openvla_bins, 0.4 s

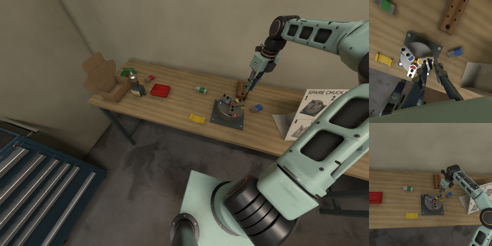R 360 -197 682, 0 53 85, 94 -30 19, 22. Base. Camera 1517, 0 -55 -84

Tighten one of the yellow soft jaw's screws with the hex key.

136 146 113 124 130 127 41 128 128 128
